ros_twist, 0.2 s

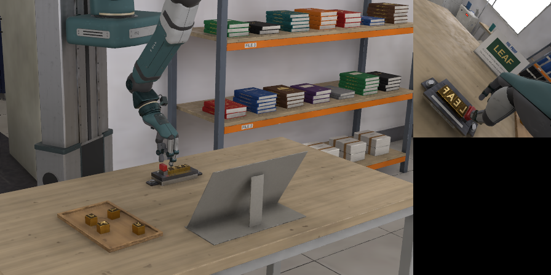R 286 -85 73, -1 -1 -100, 92 -40 0, 17, tips 15 25 125, 15 69 125, 6 44 74. Base. Camera 1154 -1647 676, -41 87 -29, 90 43 2

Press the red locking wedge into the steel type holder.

twist: {linear: {x: -0.043, y: 0.017, z: -0.028}, angular: {x: 0.00, y: 0.00, z: 0.00}}
gripper: {position: 0.017}
thumb: {thumb_x: 0.000, thumb_y: 0.000, thumb_z: 0.000}
index: {index_x: 0.000, index_y: 0.000, index_z: 0.000}
middle: {middle_x: 0.000, middle_y: 0.000, middle_z: 0.000}
cmd_vel: {linear: {x: 0.000, y: 0.000}, angular: {z: 0.00}}
